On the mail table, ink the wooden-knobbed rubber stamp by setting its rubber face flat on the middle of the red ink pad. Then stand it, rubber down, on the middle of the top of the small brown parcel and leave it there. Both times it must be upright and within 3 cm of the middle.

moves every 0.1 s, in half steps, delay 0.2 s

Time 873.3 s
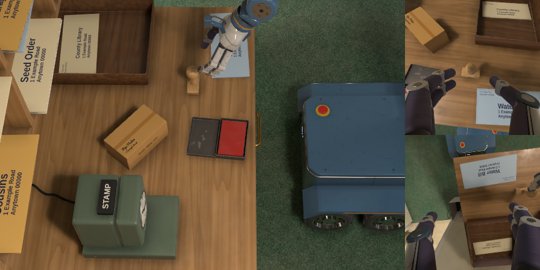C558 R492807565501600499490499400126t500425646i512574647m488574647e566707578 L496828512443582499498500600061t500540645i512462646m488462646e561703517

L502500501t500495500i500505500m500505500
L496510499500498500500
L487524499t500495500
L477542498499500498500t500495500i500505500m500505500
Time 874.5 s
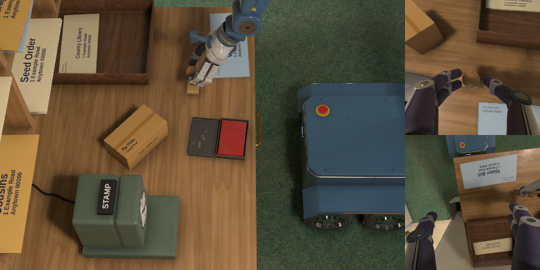C558 R492807565501600499490499400126t500425646i512574647m488574647e566707578 L489841511444583498497500600037t500527645i512474646m488474646e554716512

Lt500496500i500504500m500504500
Lt500496500i500504500m500504500
Lt500496500i500504500m500504500
Lt500501500i500499500m500504500
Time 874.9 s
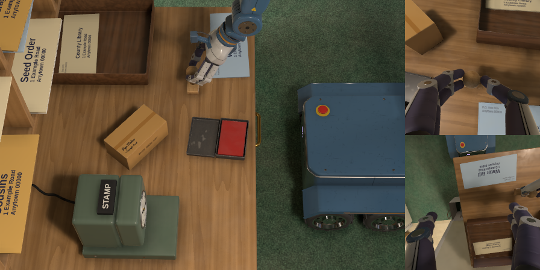C558 R492807565501600499490499400126t500425646i512574647m488574647e566707578 L488841511444583498497500600029t500523645i512478646m488478646e554716512

Lt500499500i500501500m500499500
Lt500495498i500504499m500502499
Lt500490497i500507498m500505498
Lt500492497
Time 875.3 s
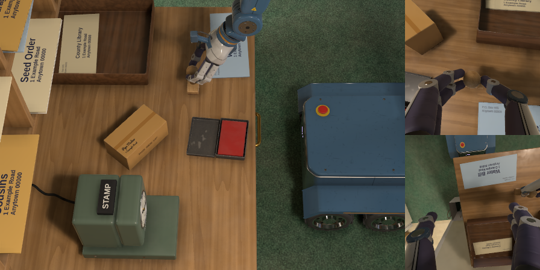C558 R492807565501600499490499400126t500425646i512574647m488574647e566707578 L488841511444583498497500600026t500522646i512479647m488480647e554716512

Lt500492497i500507498m500506498
Lm500507498
Lt500492498
L503498497i500508498
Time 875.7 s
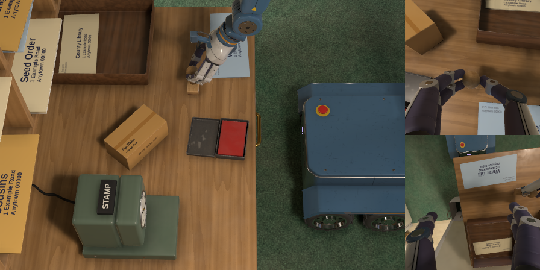C558 R492807565501600499490499400126t500425646i512574647m488574647e566707578 L488841511444583498497500600023t500520645i512479646m488480646e554716512

hold
hold
Lt500491497i500507498
hold
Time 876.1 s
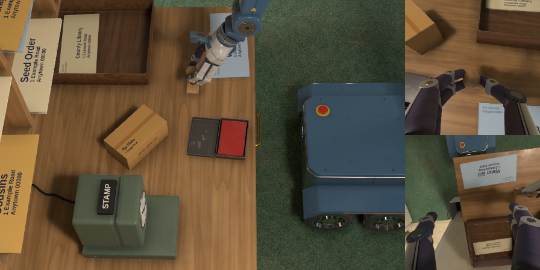C558 R492807565501600499490499400126t500425646i512574647m488574647e566707578 L488841511444583498497500600023t500520645i512480646m488481646e554716512

hold
L506484498500498500500t500490497i500508498m500507498
L509466494
L518448475500498500500t500490496
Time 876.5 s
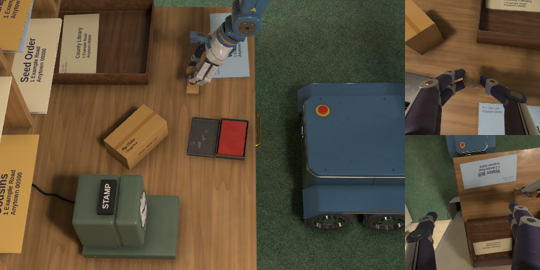C558 R492807565501600499490499400126t500425646i512574647m488574647e566707578 L488841511444583498497500600023t500520645i512480646m488481646e554716512

L531440453m500508498
L544458431500496500500
L552480414t500489496i500509497
L554494407498496501500i500510497m500509497
